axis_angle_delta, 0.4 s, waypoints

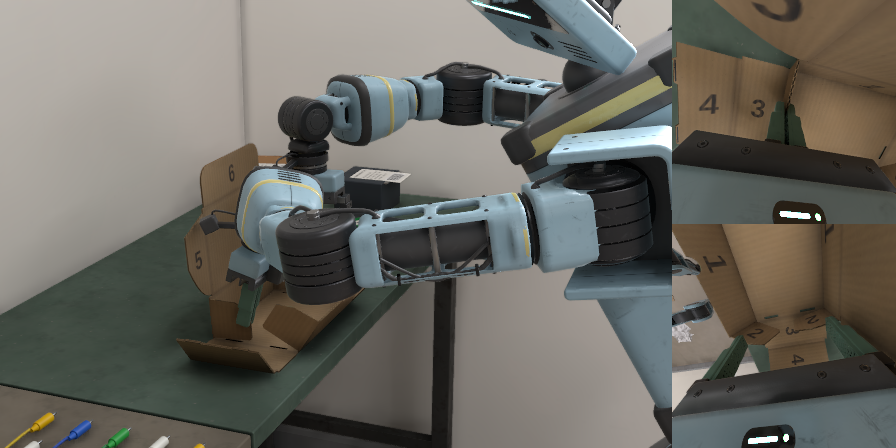R 591 -114 103, -4 2 -100, 100 -1 -4, 110. L 614 98 48, 25 0 -97, -1 -100 -1, 2. Base. Camera -55 1475 680, 34 -89 -30, -94 -35 -1

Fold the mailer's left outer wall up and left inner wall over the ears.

right position: 0.0 -1.1 -2.7; rotation: -0.99 -0.05 0.11 1.5
left position: 0.0 0.0 -0.4; rotation: 0.18 0.96 -0.20 0.6; gripper: 0.4
base: 0.0 0.0 0.0
